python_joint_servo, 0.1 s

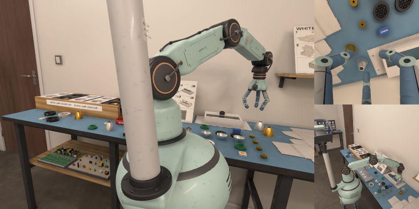R joints 125 63 49 6 70 -77, -417 -566 960, -3 -2 -100, 64 -76 0, 61, tips 0 -39 147, 33 19 147, -34 19 147. Torso joints 273. Base. Camera -195 443 1150, 32 -92 -22, -94 -33 3
arm.servo_j([2.183, 1.100, 0.863, 0.113, 1.228, -1.352])
arm.gripper.move(0.061)
arm.move_thumb(0.000, -0.039, 0.147)
arm.move_index(0.033, 0.019, 0.147)
arm.move_middle(-0.034, 0.019, 0.147)
torso.move(0.273)
base.move(0.000, 0.000, 0.000)

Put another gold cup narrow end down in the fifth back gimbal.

arm.servo_j([2.181, 1.096, 0.869, 0.111, 1.225, -1.349])
arm.gripper.move(0.062)
arm.move_index(0.034, 0.020, 0.147)
base.move(-0.038, -0.001, 0.000)
